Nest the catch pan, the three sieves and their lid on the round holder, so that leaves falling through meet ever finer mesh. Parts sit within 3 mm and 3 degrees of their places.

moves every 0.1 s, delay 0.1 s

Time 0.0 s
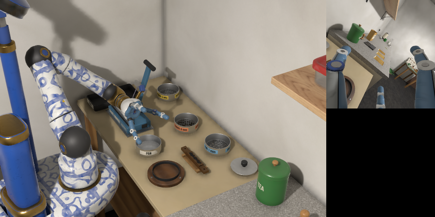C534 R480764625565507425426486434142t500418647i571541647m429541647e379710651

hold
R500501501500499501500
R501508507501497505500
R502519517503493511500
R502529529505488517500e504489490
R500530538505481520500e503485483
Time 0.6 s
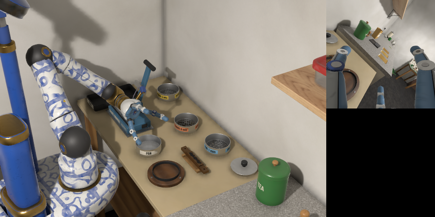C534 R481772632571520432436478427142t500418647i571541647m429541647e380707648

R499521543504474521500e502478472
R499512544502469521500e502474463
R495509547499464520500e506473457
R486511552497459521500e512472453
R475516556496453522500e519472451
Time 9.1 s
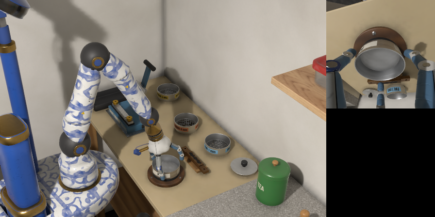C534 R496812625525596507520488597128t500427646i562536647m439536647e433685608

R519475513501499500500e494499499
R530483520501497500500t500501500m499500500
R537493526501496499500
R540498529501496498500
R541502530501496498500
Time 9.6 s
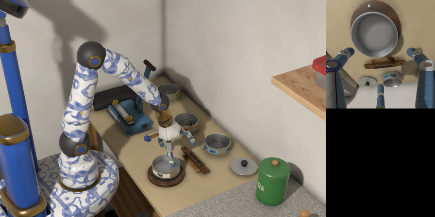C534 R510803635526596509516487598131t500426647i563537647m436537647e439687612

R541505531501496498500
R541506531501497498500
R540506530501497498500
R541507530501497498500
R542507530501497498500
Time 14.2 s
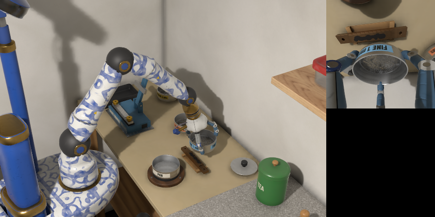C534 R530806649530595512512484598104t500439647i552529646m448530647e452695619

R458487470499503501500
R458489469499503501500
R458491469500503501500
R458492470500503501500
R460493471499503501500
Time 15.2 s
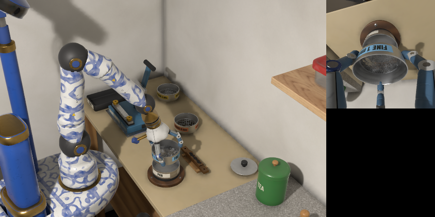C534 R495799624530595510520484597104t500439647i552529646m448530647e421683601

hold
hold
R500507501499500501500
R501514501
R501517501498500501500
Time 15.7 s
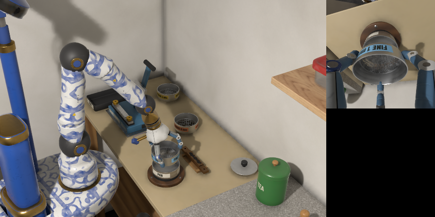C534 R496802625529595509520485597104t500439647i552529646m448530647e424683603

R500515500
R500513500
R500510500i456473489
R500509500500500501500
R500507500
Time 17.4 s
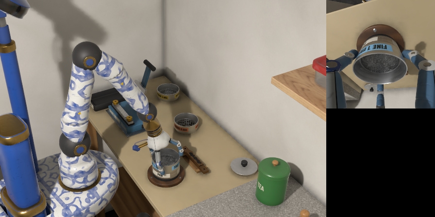C534 R496808625528596507520487597114t500433647i556532647m444532647e430684606

R500484499t500495500i506504500m494504500
R501485499t500499500i502502500
R501491500t500501500
hold
hold
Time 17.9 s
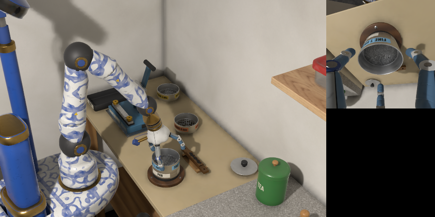C534 R496802625528596507521487597126t500429647i562536647m438535647e425683603

hold
R500499500
R500495500e499495500
R500487500e499487500
R500480500e499481500
R500477500e499479499
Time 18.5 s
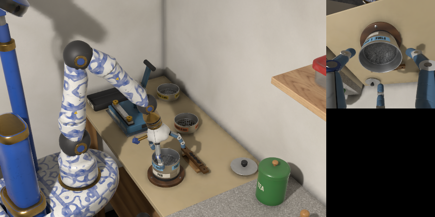C534 R496798625528596507521487597126t500429647i562536647m438535647e424679603

R500480500e500479500
R500486500e503483502
hold
hold
hold
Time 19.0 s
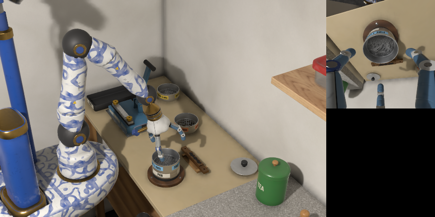C534 R496791625528596507521487597126t500429647i562536647m438535647e425672603

hold
hold
B501502500
B503509500
B508521500
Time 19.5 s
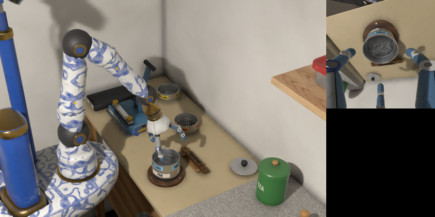C534 R496791626528596507521487597126t500429647i562536647m438535647e424672605

B513533500
R499500502 B518544500
B520551500
B522555500
B523557500
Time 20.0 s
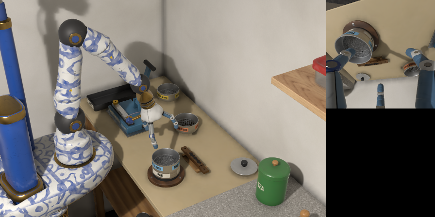C534 R487791650528596507521487597126t500429647i562536647m438535647e416672629

B521555499
B519550499
B516541500
B512529500
B507517500
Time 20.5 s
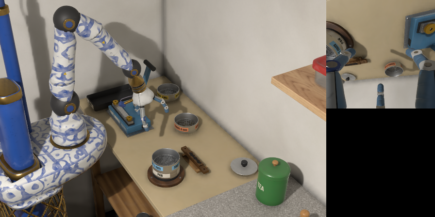C534 R480791675528596507521487597126t500429647i562536647m438535647e409672654

hold
hold
hold
hold
R507496506500501500500t500498500i502501500m498501500
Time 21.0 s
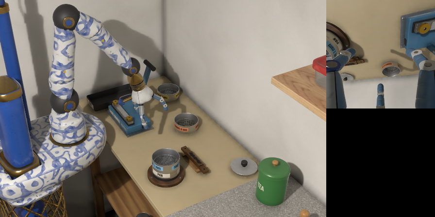C534 R479791677528596507521487597126t500429647i562536647m438535647e408672655

R515490512500502500500
R524485521500503500500t500498500
R531481528500504500500
R535479531500506500500
R536477533500507499500
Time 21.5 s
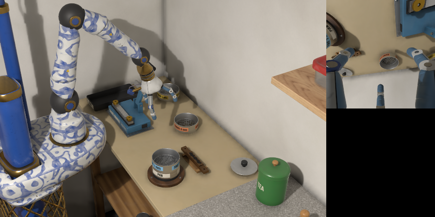C534 R493783688528596505527487595131t500426647i564537647m436537647e415674661

R535477535501507499500
R533477537501507499500
R529479541500508499500
R524480544500509499500
R519482548501510498500
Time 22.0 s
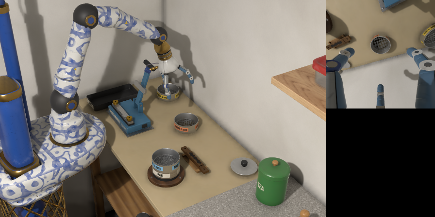C534 R509771709529596501541487590131t500426647i564537647m436537647e425679673

R514485550501510498500
R508490552500510499500
R504495554500510499500
R499504554501510499500
R495513551501509499500
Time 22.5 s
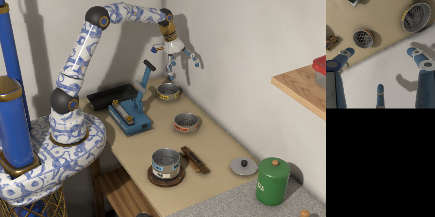C534 R513766737529595495558486580131t500426647i564537647m436537647e432690690

R491523545500509499500
R488532540500508498500
R486538536501507499500
R486541531501506499500
R486543528501505499500
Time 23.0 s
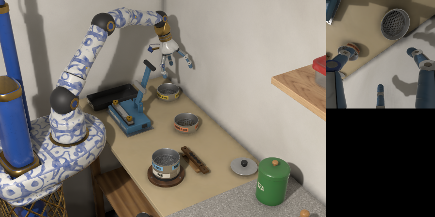C534 R507784758530595491569485571131t500426647i564537647m436537647e433704707

R487544527501504499500
R488544524501504500500
R489541522500504500500
R491532517
R493522512501501500500
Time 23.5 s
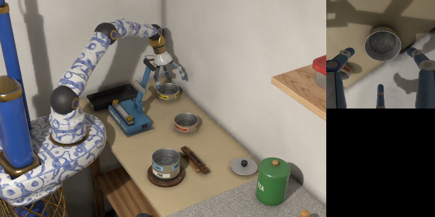C534 R500806771529595488574485565131t500426647i564537647m436537647e433720718

R497511505
hold
hold
hold
hold
R500506498
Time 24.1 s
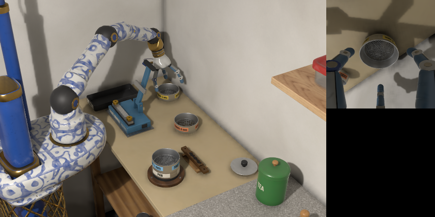C534 R499809772529595489574484565131t500426647i564537647m436537647e433722719

R501514496500501500500
R501522496
R501526498
R500523500
R500517500
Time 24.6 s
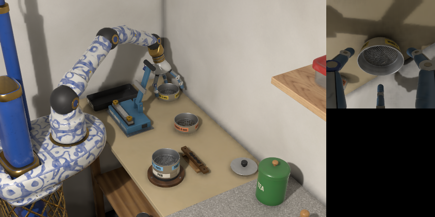C534 R500819771529595489575485564131t500426647i564537647m436537647e435727721

R499509499
R500503500
hold
hold
Rt500504500i498499500m502499500
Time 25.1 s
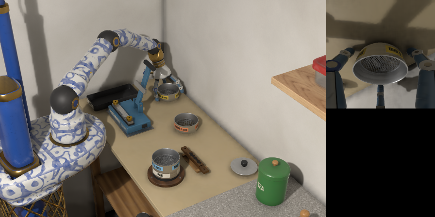C534 R500822771529595489575484564131t500427647i564537647m436537647e435728721

Rt500506500i496498500m504498500
Ri496498500
Ri496498500m503498500
Ri496498500m503498500
Rt500501500i496498500m503498500
Rt500502500i496498500m504498500
Rt500503500i496498500m504498500
Rt500503500i496497500
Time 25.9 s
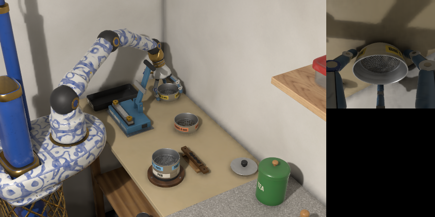C534 R500822771529595489575484564114t500434647i556532647m444532647e435728721

Rt500503500i496497500m504498500
Rt500503500i496497500
Rt500501500i501500500m499500500
Rt500511501i484491500m516491500
Rt500525499i467481496m533481496
R500498499t500536496i454474489m545474490
R500490498
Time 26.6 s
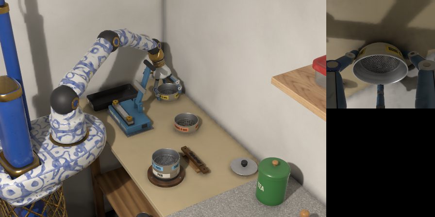C534 R500822771529595489575485564105t500438647i552530647m448530647e435728721

R502480496m543476490
R506468489m543477490
R510460481
R514457475i456475489
R517458471499499500500
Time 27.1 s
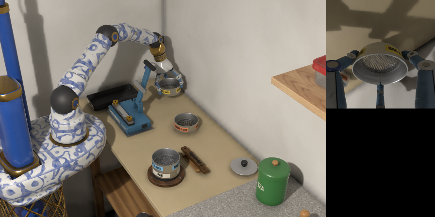C534 R503807765529595490575484564105t500438647i552530647m448529647e435715714

R519460469
R520461469500499500500
R520462468500499500500
R521464466
R520466464500499500500
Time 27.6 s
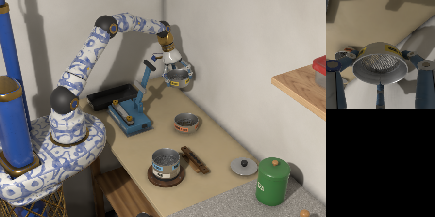C534 R514786748530595490573484566105t500438647i552530647m448529647e437702702

R519468461
R517471458500499500500
R513476455499499500500
R507483452499499500500
R502489448500499500500
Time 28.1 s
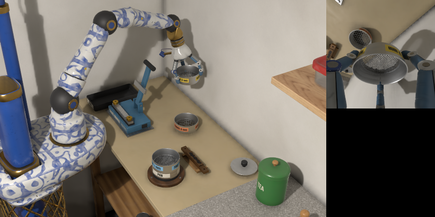C534 R522771726530595490572484568105t500438647i552530647m448529647e436691688

R496495447500499500500
R492499447
R488502448499499501500
R487505449
R486507449500499500500
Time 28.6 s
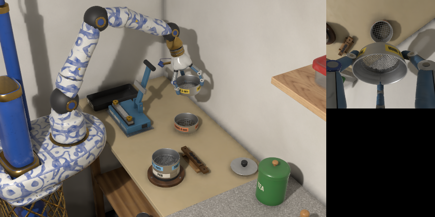C534 R519771697530595491570484569105t500438647i552530647m448529647e429681673

R484509450500499500500i457474489m544478490
R483510450
R484510450
R484511451499499501500
R483512451
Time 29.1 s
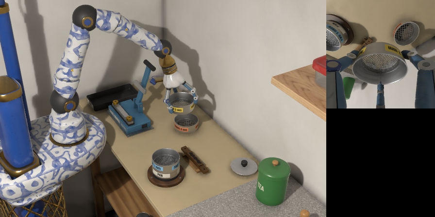C534 R511776670531595492569483570105t500438647i552529647m449530647e422676661

R483513451
R484514452500500500500
R484514452
R483514452
R484513454i455476489m542477490
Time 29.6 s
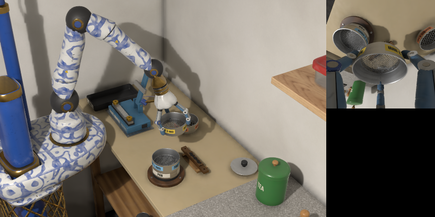C534 R502784643531595492568484571105t500438647i553529647m449530647e419674654

R485513457
R488510467500499500500
R492507477
R496503489
hold
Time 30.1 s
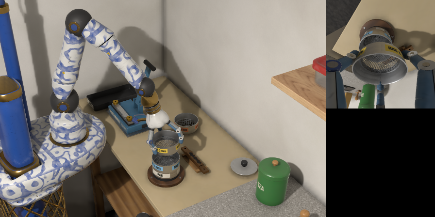C534 R495790625531595493568483572104t500438647i552529647m449529647e420674649

R500499500
hold
R500501500
R501507499499500501500
R501513498499500502500
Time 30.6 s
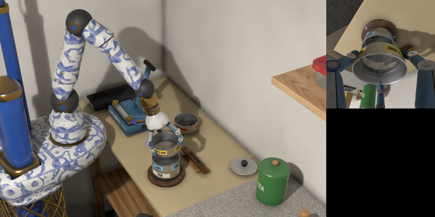C534 R495790625531595492568484572104t500438647i552529647m449529647e421675649

R501516498499500502500
R501516498
R500513499500501501500
R500510499
R500508500
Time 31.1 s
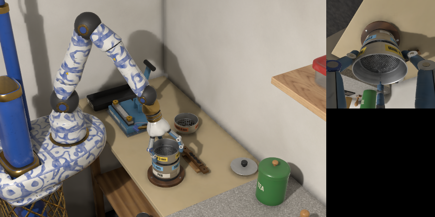C534 R496799624528596491569487572104t500438647i552529647m449529647e429677649

R500507500
R500505500
hold
R499500500
hold
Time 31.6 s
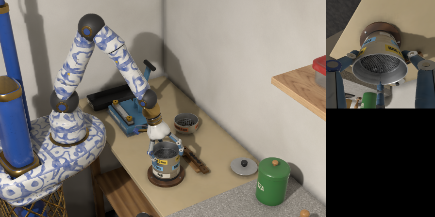C534 R496801624528596491569487571104t500438647i552529647m448529647e430678648

Rt500525499i466480494m533483495
R500500500t500509500i488493500m512494500
R500499500t500499500i501500500m499500500
Rt500499500i501501500m499501500
R500498500t500498500i501501500m499501500
Rt500498500i501501500m499501500
R500497500t500494499i504503500m495503500
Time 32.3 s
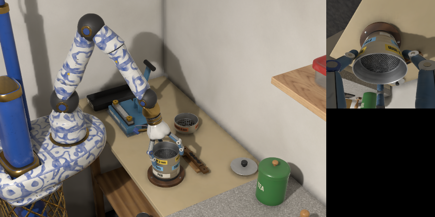C534 R496801624528596491569487571111t500435647i555531647m446531647e430678648

R500489500t500491500i509506500m489507500
R500479501t500492500
R501472505500499500500m495503500
R503470512500498500500t500499500
R506476527500493500500
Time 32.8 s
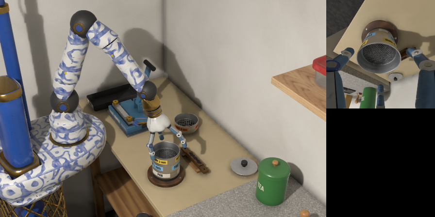C534 R496790627528596491567487573131t500426646i563537647m436537647e421675650

R509484541500488500500
R512491549500486500500
R513497552501485500500
R514503552501485500500
R514508551501486500500
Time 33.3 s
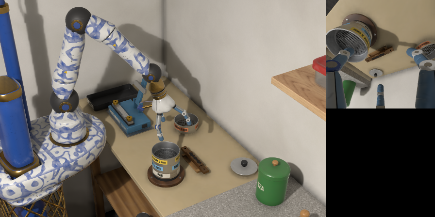C534 R502785652529596499547487587131t500426646i563537647m436536647e421675655

R515513551501486500500
R515517550501486499500e523510518
R516521549501487499500
R516522547501488499500
R516524546501489500500
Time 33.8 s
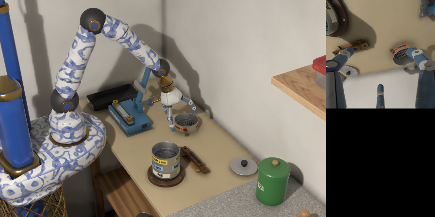C534 R511795679529596506525486596131t500426646i563537647m436536647e433681664

R515525546502490500500
R515524545502491499500
R514523541501493499500
R511518531501495499500
R507512521501497499500
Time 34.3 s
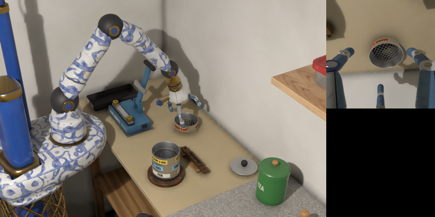C534 R518807702527596511510485598131t500426646i563537647m436536647e446691675

R504506511
hold
hold
R500499499500499500500
hold
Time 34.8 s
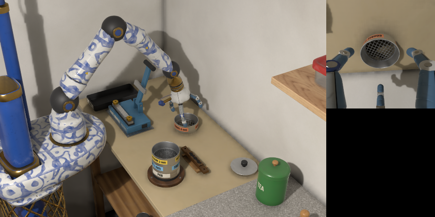C534 R519809705528595512509485598131t500426646i563537647m436536647e447692676

R500500500500500500500
R500501500
R500507499
R501514499
R501522499
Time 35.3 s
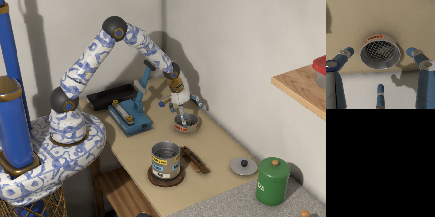C534 R519812705528595512509485598131t500426646i563537647m436536647e449694676

R501526499
R500523499
R500517500
R500509500
R500502500
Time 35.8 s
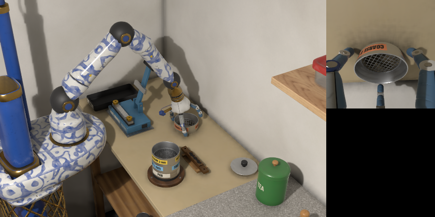C534 R520822704528595512509485598131t500426646i563537647m436536647e454700678

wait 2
Rt500504500i498499500m501499499
Rt500507500i496498500m503498499
Rt500506500i496498500m504498500
Ri496498500m505498500
Ri496497500m505498500
Rt500501500i496497500m504498500
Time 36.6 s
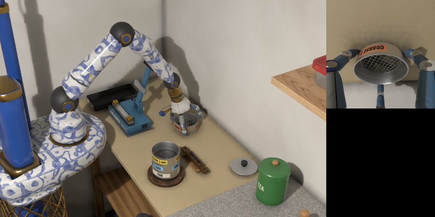C534 R520822704528595512509485598118t500433646i558534647m442534647e454700678

Rt500502500i496497500m504497500
Rt500503500i496498500m505497500
Rt500503500i496498500
Rt500504500i499500500m501500500
Rt500504500
Rt500502500
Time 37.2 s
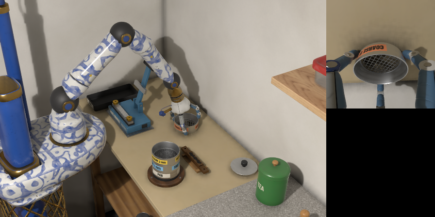C534 R520822704528595512509485598110t500437646i555532646m446532646e454700678

Rt500511501i482490500m518490500
Rt500524500i466480496m534480496
R500498500t500535496i454473489m546473488
R499491498
R498482494500501500500t500535495i455475489m544476489
R495473484500504500500
R492468473500507500500
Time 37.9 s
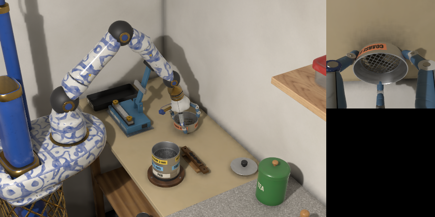C534 R519817703528595512510485598105t500439647i553530647m449529646e450695675

R490466465500510500500
R489468460500512500500
R488471458500513500500
R487473457500514501500
R487473456499514501500
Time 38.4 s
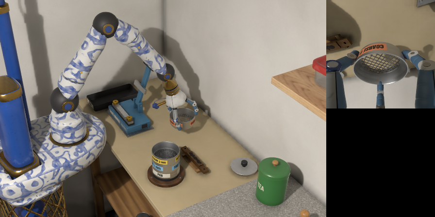C534 R513800682530595507529484594105t500439647i553530647m449529646e436682666

R487475456499514500500
R487477455499514500500
R487479454499513501500
R487481454500512501500
R486483452500512500500
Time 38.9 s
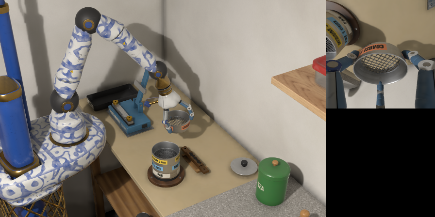C534 R506788658530595499552485584105t500439647i553530647m449529646e423676657

R485487451499511500500
R485490452499509501500
R486493453499508501500
R487495456500507500500
R490496466500505500500m544477489
